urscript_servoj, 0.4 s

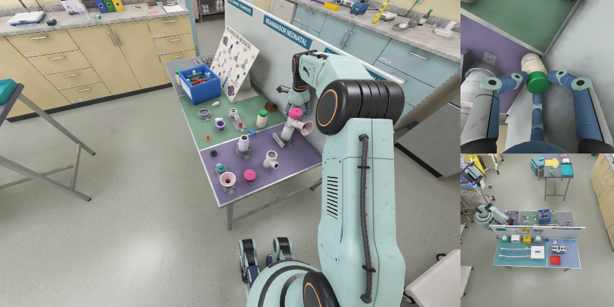R joints 8 41 57 -12 66 66, 634 -144 87, 9 -23 -97, 35 -91 24, 37, tips 0 -26 147, 23 13 147, -23 13 147. Torso joints 174. Base. Head -3 55. Camera 51 206 593, 57 -3 -82, -5 -100 0
servoj([0.1394, 0.7101, 0.9892, -0.2106, 1.1437, 1.1483])
rq_move(189)
set_thumb([0.000, -0.026, 0.147])
set_index([0.023, 0.013, 0.147])
set_middle([-0.023, 0.013, 0.147])
set_torso([0.174])
set_base([0.000, 0.000, 0.0000])
set_head([-0.0498, 0.9577])

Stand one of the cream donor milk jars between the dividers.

rq_move(221)
set_thumb([0.000, -0.014, 0.141])
set_index([0.009, 0.005, 0.140])
set_middle([-0.008, 0.004, 0.139])
